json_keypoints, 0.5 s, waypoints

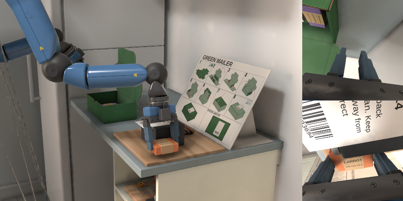R 468 -498 889, 0 -24 -97, 100 -1 0, 79. L 429 190 999, 64 0 -77, 0 100 0, 30. Base. Camera -56 -1518 1350, 41 87 -27, 90 -43 0
{"right": {"points": [467.6, -469.2, 1005.5, 418.1, -498.0, 888.9, 517.4, -498.5, 889.2]}, "left": {"points": [352.1, 189.6, 1090.6, 429.1, 215.0, 998.6, 429.3, 164.7, 998.6]}, "base": [0.0, 0.0, 0.000]}

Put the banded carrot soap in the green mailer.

{"right": {"points": [463.9, -450.4, 1082.1, 421.7, -484.0, 965.6, 512.5, -473.4, 965.5]}, "left": {"points": [351.7, 189.9, 1090.7, 428.8, 215.3, 998.8, 429.0, 165.0, 998.8]}, "base": [0.2, 0.0, 0.000]}
